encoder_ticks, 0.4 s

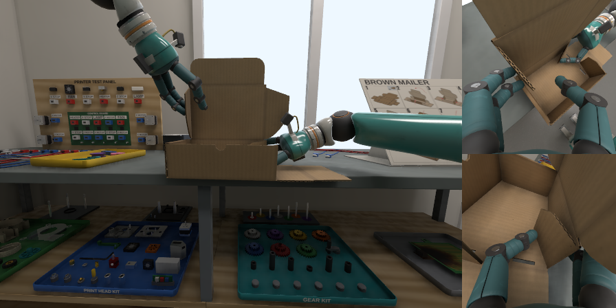R joints 82 48 -38 73 121 -60 1, 633 -33 817, 6 92 -38, 94 8 34, 25, tips 0 -11 143, 12 38 147, -12 25 148. L joints 149 79 -106 112 -83 41 -66, 596 109 954, 50 -44 -74, -66 -75 1, 56, tips 0 35 145, 12 -45 147, -12 -32 146. Torso joints 317. Base. Head 2 8. Camera 178 4 898, 99 3 -14, 3 -100 0
2985,2599,1620,2880,3430,1363,2060,25,0,-11,143,12,38,147,-12,25,148,3738,2947,843,3323,1107,2518,1302,56,0,35,145,12,-45,147,-12,-32,146,317,0,0,2048,2071,2139

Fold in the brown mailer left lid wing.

2982,2597,1613,2875,3420,1365,2056,28,0,-17,145,12,38,147,-12,18,146,3648,2903,931,3212,1316,2533,962,48,0,35,146,12,-24,145,-12,-33,147,316,0,0,2048,2070,2139
